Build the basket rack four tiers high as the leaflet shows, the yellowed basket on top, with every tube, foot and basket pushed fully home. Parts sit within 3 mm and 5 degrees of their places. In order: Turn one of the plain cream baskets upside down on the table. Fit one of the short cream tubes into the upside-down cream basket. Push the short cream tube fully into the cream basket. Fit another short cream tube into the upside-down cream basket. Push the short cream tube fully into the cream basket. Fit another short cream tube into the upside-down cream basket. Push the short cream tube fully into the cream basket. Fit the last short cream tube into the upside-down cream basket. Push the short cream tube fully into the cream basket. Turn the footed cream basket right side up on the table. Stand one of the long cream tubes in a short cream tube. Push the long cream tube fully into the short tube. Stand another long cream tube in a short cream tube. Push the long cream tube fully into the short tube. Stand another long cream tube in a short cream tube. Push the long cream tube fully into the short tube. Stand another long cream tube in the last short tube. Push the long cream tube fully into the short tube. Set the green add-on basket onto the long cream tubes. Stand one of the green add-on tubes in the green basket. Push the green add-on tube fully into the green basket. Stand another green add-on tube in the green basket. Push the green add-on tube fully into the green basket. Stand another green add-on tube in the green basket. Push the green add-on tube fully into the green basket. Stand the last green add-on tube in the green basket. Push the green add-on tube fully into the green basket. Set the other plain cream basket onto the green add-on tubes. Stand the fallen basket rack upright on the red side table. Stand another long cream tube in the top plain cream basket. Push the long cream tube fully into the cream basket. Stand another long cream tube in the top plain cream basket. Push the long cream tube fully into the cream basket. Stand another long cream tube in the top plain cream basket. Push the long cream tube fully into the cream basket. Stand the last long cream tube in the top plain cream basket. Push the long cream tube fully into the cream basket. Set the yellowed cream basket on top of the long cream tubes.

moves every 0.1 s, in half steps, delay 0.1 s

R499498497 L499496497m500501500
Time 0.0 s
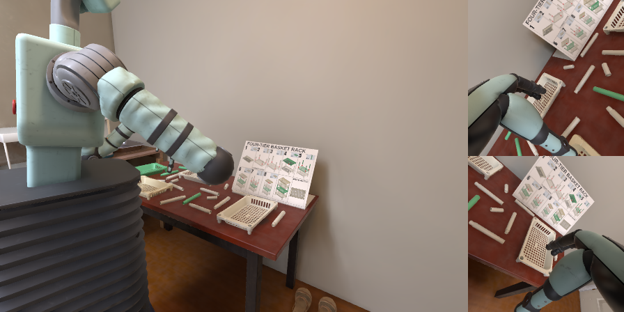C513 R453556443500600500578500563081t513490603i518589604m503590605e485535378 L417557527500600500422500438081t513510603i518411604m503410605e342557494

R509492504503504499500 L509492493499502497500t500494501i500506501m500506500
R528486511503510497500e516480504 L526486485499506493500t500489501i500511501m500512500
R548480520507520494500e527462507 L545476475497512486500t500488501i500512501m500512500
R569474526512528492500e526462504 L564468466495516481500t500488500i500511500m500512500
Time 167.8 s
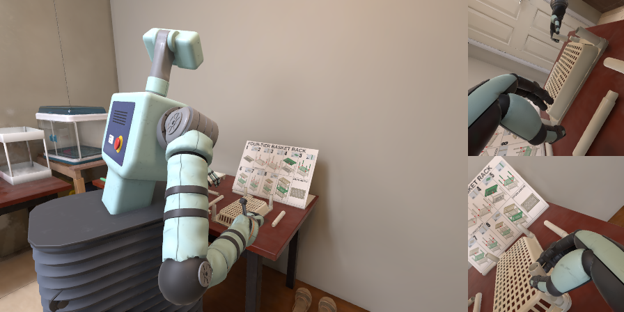C513 R513603447466518592591532527012t512525604i519549605m505550605e474573336 L475599512542590506428529563034t513484604i520437606m505437606e375544548

R493500497
R491498496502500496500
R489496495503500486500
R487496495506500474500
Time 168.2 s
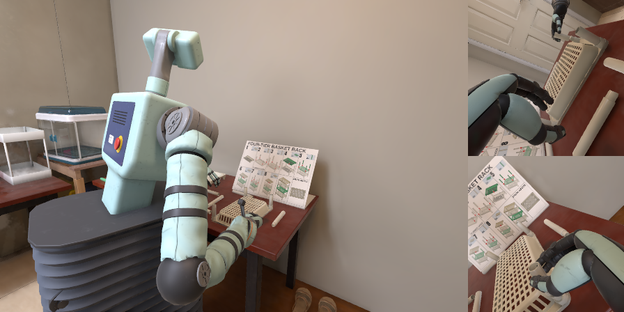C513 R511604447466518592591531527012t512525604i519549605m505550605e473573335 L475599512542590506428529563034t513484604i520437606m505437606e375544548

R485498494509500469500
R487498495511500468500
R489500495510500470500
R489502495508498475500
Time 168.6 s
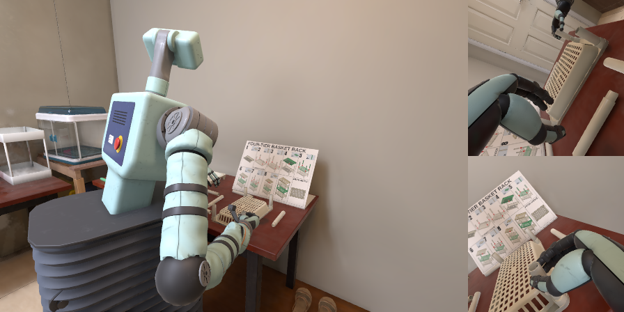C513 R509604446471519594596509528012t512525604i519549605m505550605e474571334 L475599512542590506428529563034t513484604i520437606m505437606e375544548

R493502497504498484500
R498504499501500492500
hold
R498502499500500500500
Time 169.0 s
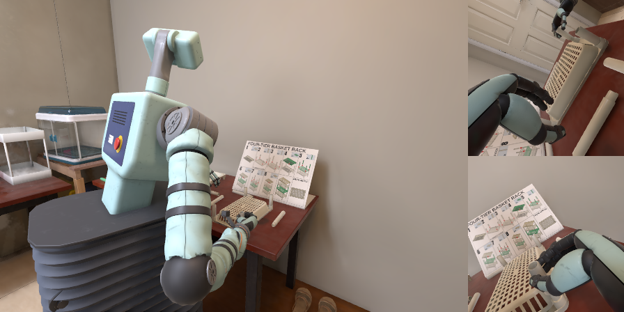C513 R508604445473519594596494529012t514525604i519550606m506550605e476571333 L475599512542590506428529563034t513484604i520437606m505437606e375544548

hold
hold
R501492498496498500500
R505482498492494499500
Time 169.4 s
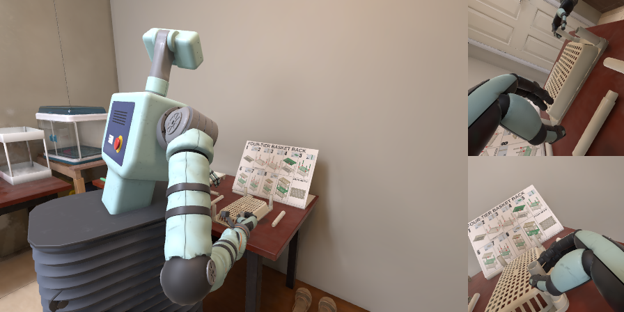C513 R508604445473519594596494528012t514525604i519550606m506550605e476571333 L475599512542590506428529563034t513484604i520437606m505437606e375544548

R510476498486490497500
R510476496478486495500
R513482495474484496500
R515492495470484494500
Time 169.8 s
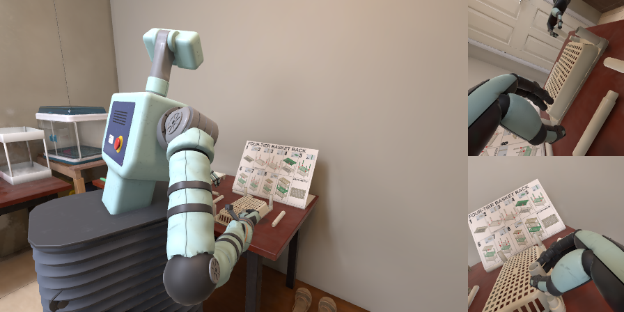C513 R509601445467530589593495536012t513525604i519550606m505550605e478569331 L475599512542590506428529563034t513484604i520437606m505437606e375544548

R514496497469484491500
R514498497467486491500
R515498495465490490500
R514498497465492490500
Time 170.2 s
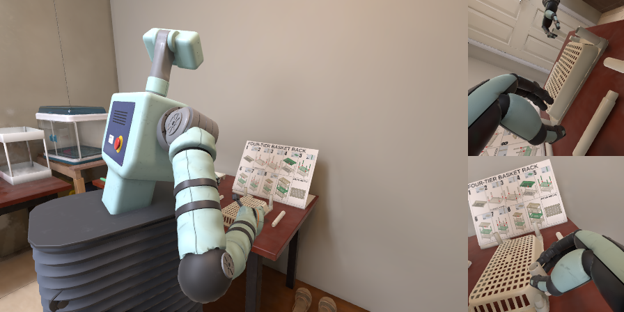C513 R512601444459552575588500547012t512525604i519550605m505550605e484567331 L475599512542590506428529563034t513484604i520437606m505437606e375544548

R514500497465492490500
R514500497463494489500
R512498496464498487500
R512498496465500485500
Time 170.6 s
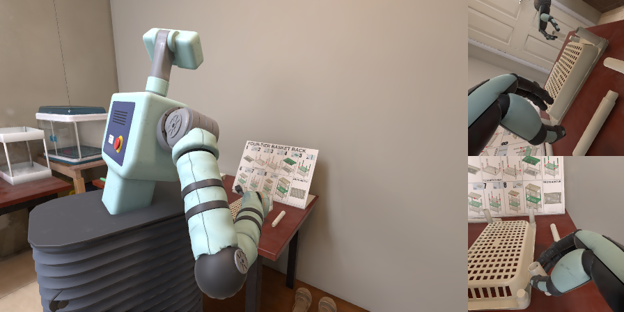C513 R516602443461573556586507551012t512525604i519550605m505550605e491569335 L475599512542590506428529563034t513484604i520437606m505437606e375544548

R512500498465502485500
R512500498465504485500
R512500496466504484500
R510500496467506484500
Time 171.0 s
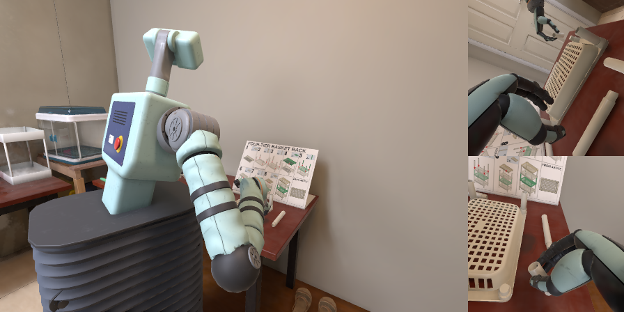C513 R519603442470589535587511547012t512525604i519550605m505550605e498573342 L475599512542590506428529563034t513484604i520437606m505437606e375544548

R510500498467508484500
R510502498466510482500
R510502498468512483500
R510502498468512483500
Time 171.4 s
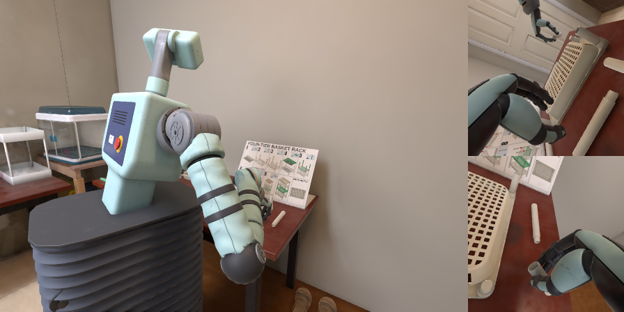C513 R522604441484598513591510539012t512525604i519550605m505550605e501579353 L475599512542590506428529563034t513484604i520437606m505437606e375544548

R510506498471512481500
R509510499473514482500
R507516499476512486500
R505526498481508488500
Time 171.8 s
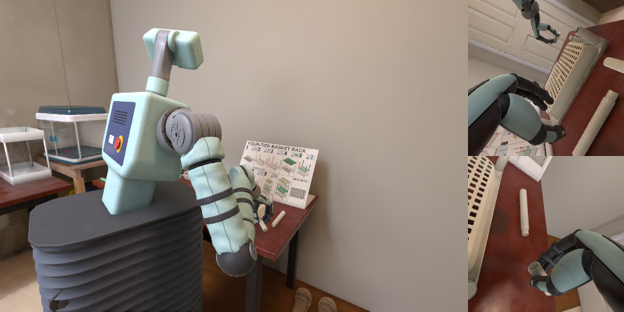C513 R525606440497600493596505528012t512525604i519550605m505550605e497586366 L475599512542590506428529563034t513484604i520437606m505437606e375544548

R502536496490506494500e507498505
R501538498495504496500e515492495
R501534498
R499528497
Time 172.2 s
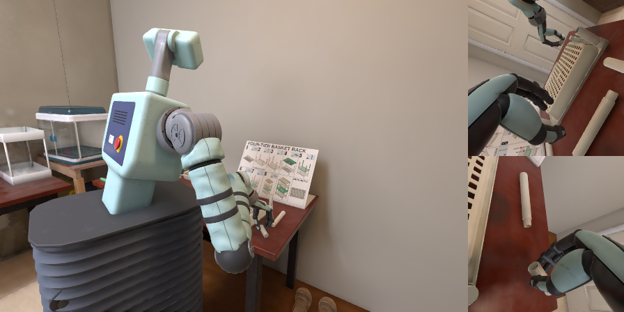C513 R526613439503598483597501523012t512525604i519550605m505550605e497586368 L475599512542590506428529563034t513484604i520437606m505437606e375544548

R499518497
R498508499t501514495i500493497
hold
hold
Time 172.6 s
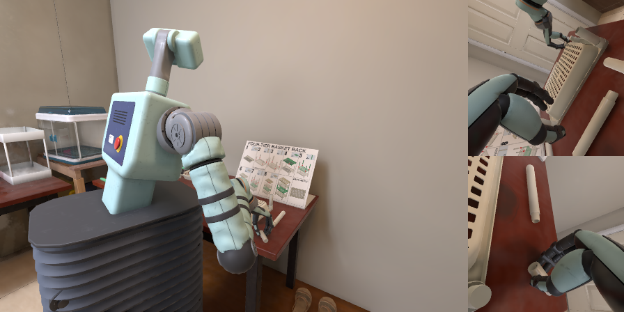C513 R526618439503598483597501523012t512525604i519550605m505550605e499585367 L475599512542590506428529563034t513484604i520437606m505437606e375544548

R501498498i499494498
hold
Rt501511497i499496499m499495497 Lt500503501i500497500m500498500
Rt500504499i500498499m500498499 Lt500508501i500492500m500492500
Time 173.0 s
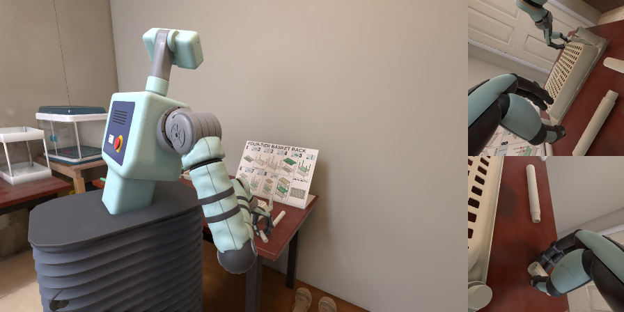C513 R526618439503598483597501523012t513525604i520550605m505550605e499585367 L475599512542590506428529563034t513484604i520437606m505437606e375544548

Rt500499500i500500499m500501500 Lt500510500i500490500m500490500
Rt500499500i500501500
Rt500498500i500502500m500502500
Rt500498500i500503500m500503500
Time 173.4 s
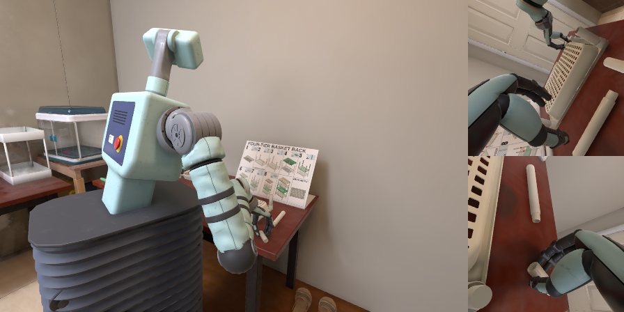C513 R526618439503598483597501523015t513523604i520551605m505551605e499585367 L475599512542590506428529563052t513493605i520428606m505428606e375544548

Rt500495500i500507500m500508500
Rt500493500i500510500m500510500
Rt500495500
Ri500505500
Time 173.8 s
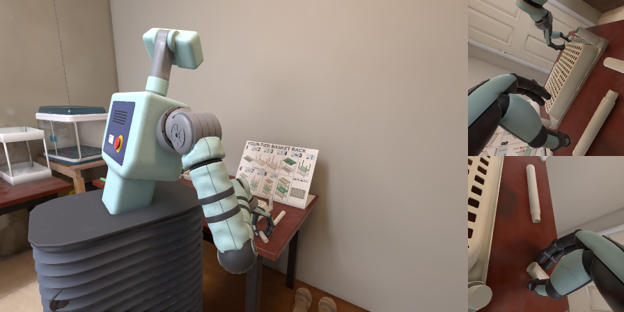C513 R526618439503598483597501523027t513518604i520557605m505558605e499585367 L475599512542590506428529563054t513494605i520427606m505427606e375544548

hold
hold
L502494496500498500500
L515486489498494506500
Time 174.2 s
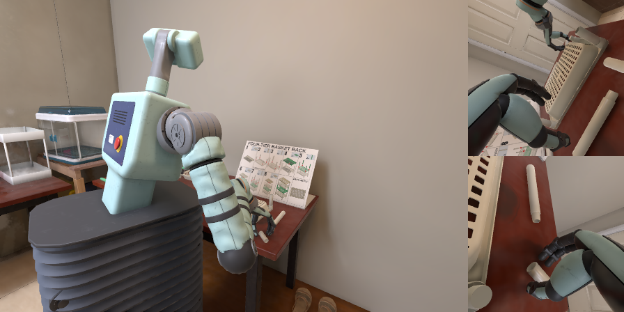C513 R526618439503598483597501523034t512516604i520562605m505562605e499585367 L475599512542590506428529563055t513494605i520427606m505427606e375544548

L530476480495490511500
L550464469492486518500
R501494498 L565456462491480522500
R504480500502502501500 L571458458492478525500
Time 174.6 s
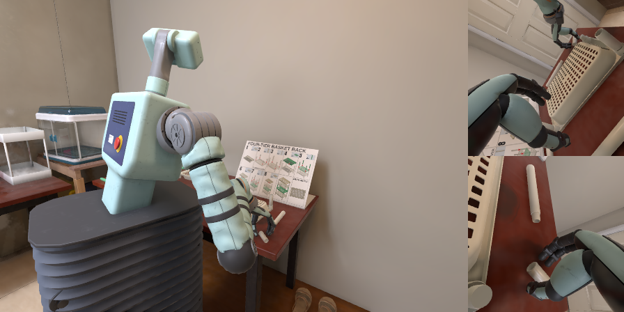C513 R526618439503598483597501523034t512516604i520562605m505562605e499585367 L483593507532595505420524555055t513494605i520427606m505427606e382550547

R509466499504504500500 L572464456495476524500
R520454499511508500500 L573468454497474523500
R532448500515514500500e507500509 L573474454500472522500
R546454499520520499500 L573482454502472520500
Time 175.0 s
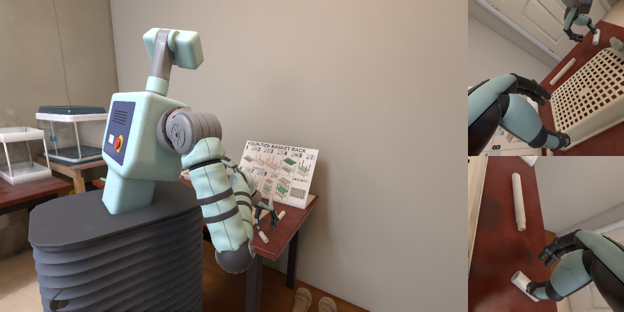C513 R529610440502599488598500518034t512516604i520562605m505562605e497586368 L499587498513599505408510538055t513494605i520427606m505427606e408557546

R555462499525522497500 L573488454504470517500
R557466498528522496500 L573494454508470512500
R561466495529524497500 L571500454511468509500
R560464490530524495500 L568506455513468505500
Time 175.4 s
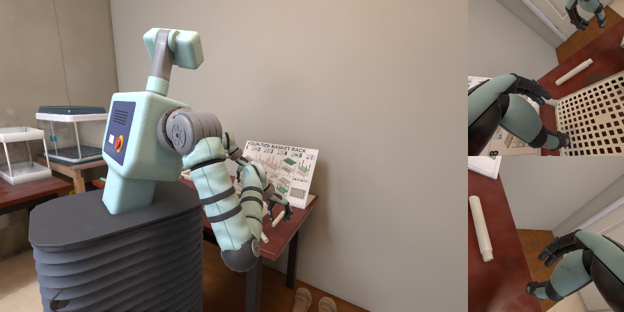C513 R542602440502600507600498501034t512516604i520562605m505562605e500585368 L515585488499599511401497516055t513494605i520427606m505427606e435556536

R561462488529524493500e522486483 L567512458515470500500
R561460484529522493500e523484481 L562518461516472493500
R560458480529522493500e516486483 L555520462516474492500
R560454475528522490500e511488483 L537516472514480493500
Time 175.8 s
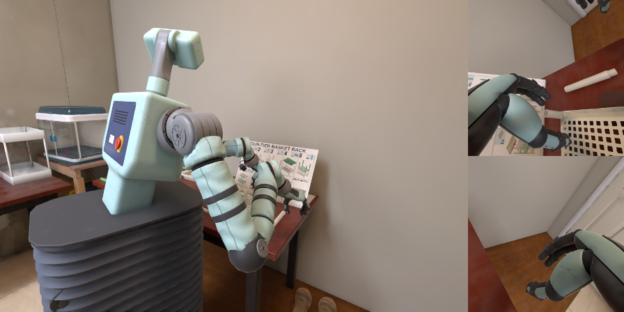C513 R556594438509595529598496482034t512516604i520562605m505562605e504582365 L530589479495598521400496493055t513494605i520427606m505427606e453555520

R560452471528522490500e509488482 L521510485507488494500
R557452467529522488500e508488480 L509506495
R556450465527522487500e507488479 L500500500501498498500
R555448460527522487500e504488480 L497498501
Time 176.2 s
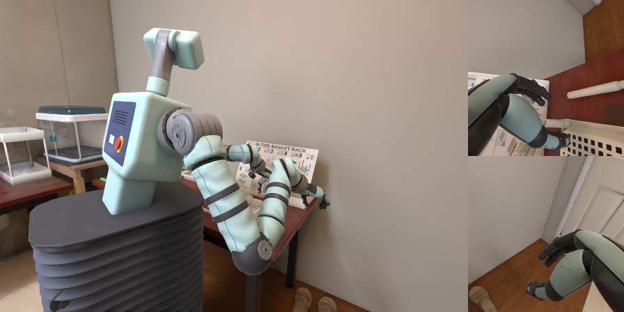C513 R571584432522586546594495465034t512516604i520562605m505562605e506580360 L535591476495597525401499485055t513494605i520427606m505427606e459555512

R551448454528522485500e499490480
R548448451528522485500e495492481
R543450453525520487500e495494485
R531462463518514488500
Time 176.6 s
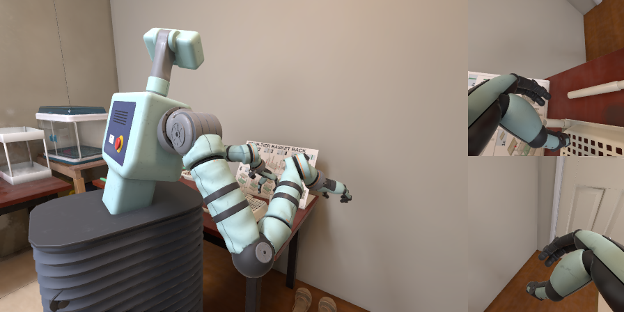C513 R583573422538572558586496449034t512516604i520562605m505562605e506577356 L535591476496597526401500485055t513494605i520427606m505427606e459555512

R518476477510508491500
R506486490504504495500
hold
R497496501
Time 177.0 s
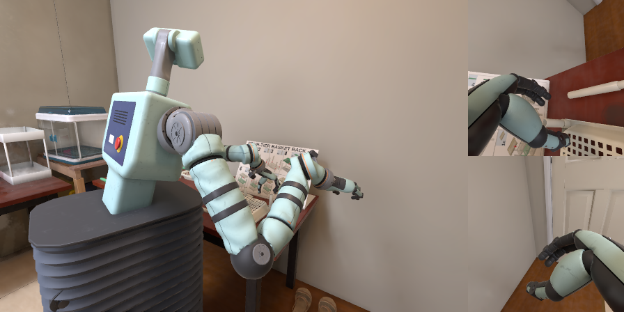C513 R587569417544566561583495444034t512516604i520562605m505562605e505576354 L535591476496597525401500485055t513494605i520427606m505427606e458555512

hold
hold
hold
L497496501
R495496502 L495496502
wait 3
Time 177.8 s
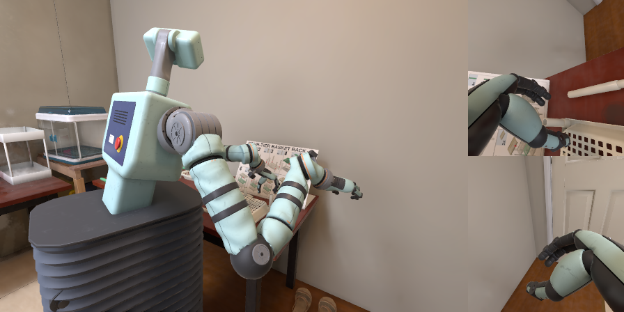C513 R587569418544566561583495444034t512516604i520562605m505562605e505577354 L535591476496597525401500485055t513494605i520427606m505427606e458555512

B497497500
B489490500
B479481500
B469473500
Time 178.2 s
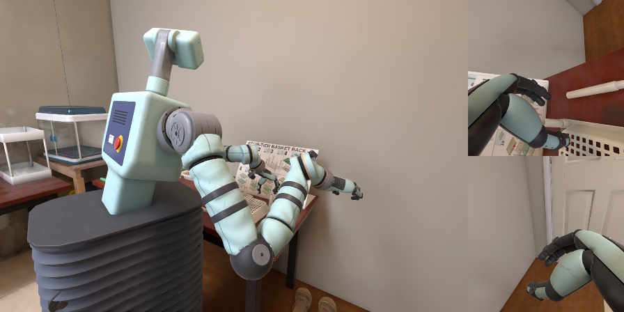C513 R587569416544566560583495444034t512516604i520562605m505562605e505577351 L535592475496597525401499485055t513494605i520427606m505427606e458555509

B461467500
B457463501
B457463501
B461466500
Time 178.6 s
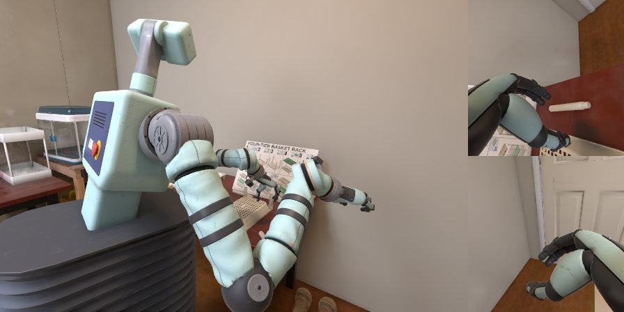C513 R582568394544566561583495444034t512516604i520562605m505562605e501577330 L530591452496597526401500485055t513494605i520427606m505427606e454555488

B468472500
B477480500
B487489500
hold
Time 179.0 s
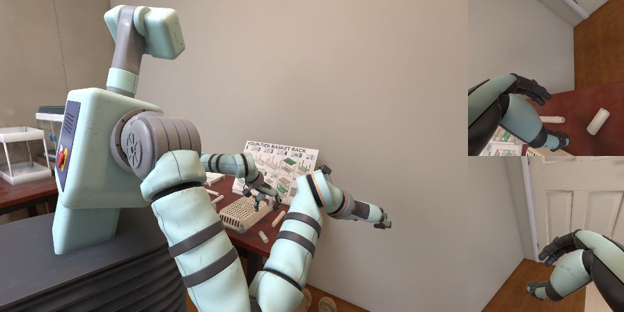C513 R579569375544566561583496444034t512516604i520562605m505562605e498577312 L527591434496597526401500484055t513494605i520427606m505427606e450555470

hold
hold
hold
L496498494
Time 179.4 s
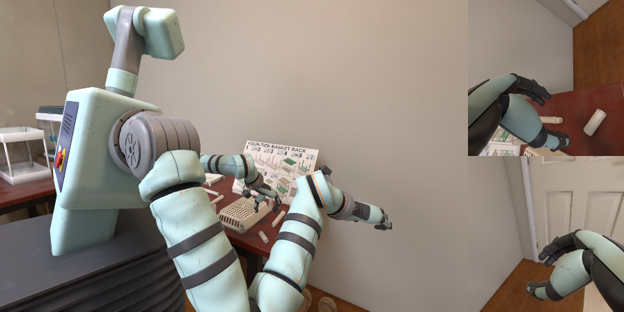C513 R579569375544566560583495444034t512516604i520562605m505562605e497577310 L527591433496597525401500484055t513494605i520427606m505427606e450555468

L497518497
L496540498
L496558498
L497564497501502498500
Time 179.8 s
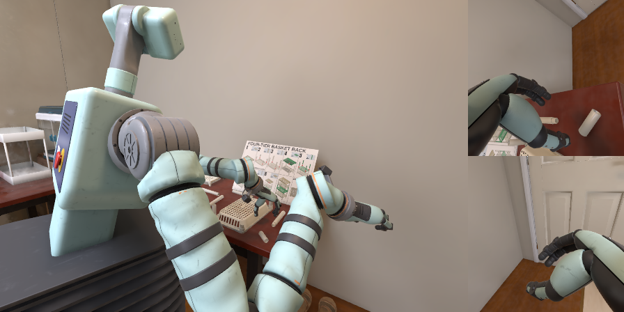C513 R579569374544566561583495444034t512516604i520562605m505562605e497577310 L527596433495597526401500484055t513494605i520427606m505427606e449557468

L495550496
L496528498
R497496501 L497510501
hold
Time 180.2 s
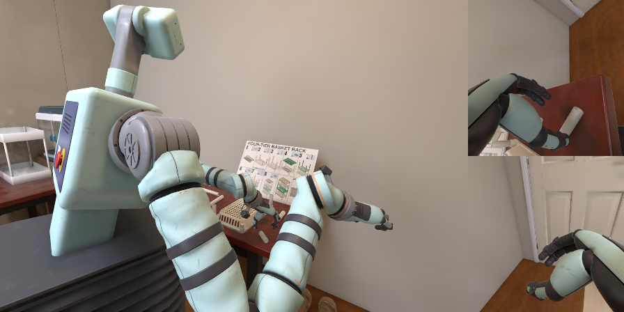C513 R579569374544566561583495444034t512516604i520562605m505562605e497577310 L527607432496596526401500485055t513494605i520427606m505427606e448560466

hold
hold
L500510500500492500500t500495500i500503500m500505500
L502524501500484500500
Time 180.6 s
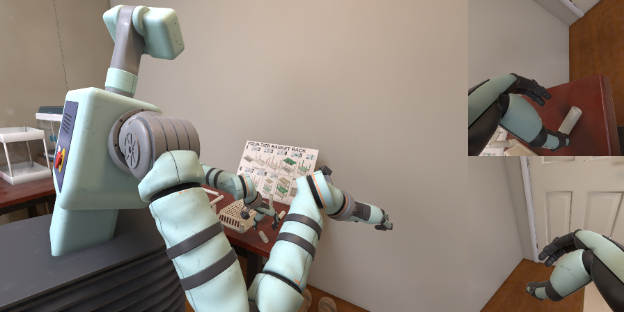C513 R579569375544566561583495444034t512516604i520562605m505562605e498577311 L527608432496597526401500484055t513494605i520427606m505427606e447560466

L502528501498484499500t500495500i500503500m500505500e507504477
L502528501498488499500t500495500i500504500m500505500e508502482
L500526500500492500500t500496500i500504500m500505500e504504484
L497522501t500496500i500504500m500506500e502504490
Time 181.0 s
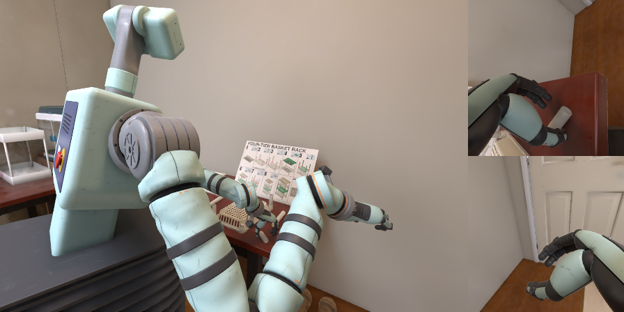C513 R579569375544566561583495444034t512516604i520562605m505562605e498577311 L527615432493597524404500474043t513488605i520432606m505434606e448562461

L498512499t500496500i500505500m500506500e500502494
L498506499t500496500i500505500m500506500e500500496
Lt500496500i500506500m500506500
Lt500496500i500506500m500506500
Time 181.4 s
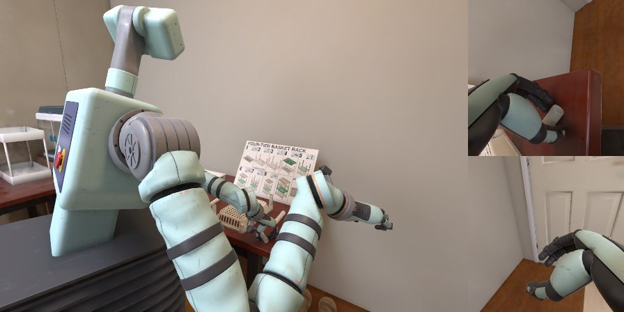C513 R579569375544566561583495444034t512516604i520562605m505562605e498577311 L527619432493597525404500473032t513484605i520437606m505441606e449563459

Lt500496500i500507500m500506500
Lt500495500i500507500m500506500
Lt500495500i500507500m500506500
Lt500495500i500507500m500506500
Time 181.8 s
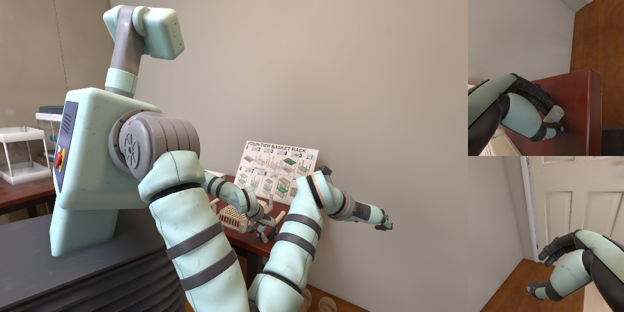C513 R579569375544566561583495444034t512516604i520562605m505562605e498577311 L527619432493597525404500473020t513479605i520444606m505449606e449562459

Lt500495500i500508499m500506499
Lt499500500i500508499m500501499
L498492499t500497499i500503499m500503498
L498482499t500490498i499503499m500505498
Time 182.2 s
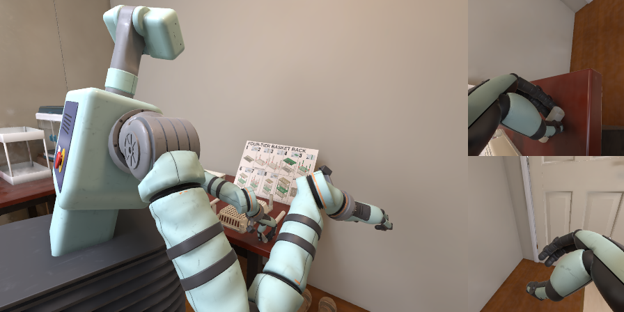C513 R579569375544566561583495444034t512516604i520562605m505562605e498577311 L527619432493597525404500473015t513479605i520451606m505451606e449563459

L497468501t501484495i499504498m500507497
L497458501t502481494i499507497m500508496
L498454499
L498458499t501484495i498508497m499509496
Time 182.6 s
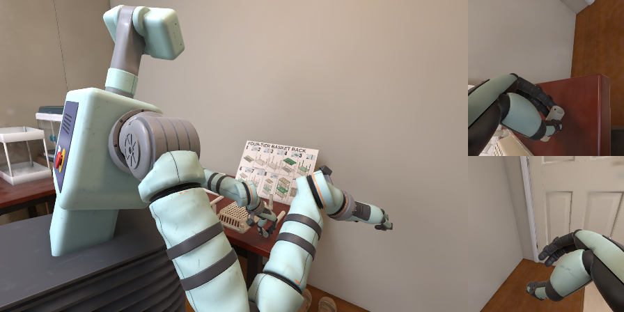C513 R579569375544566561583495444034t512516604i520562605m505562605e498577311 L527612432493597525404500473012t513476604i521451605m506452606e449562461

L497476501
hold
hold
L494478504492500499500
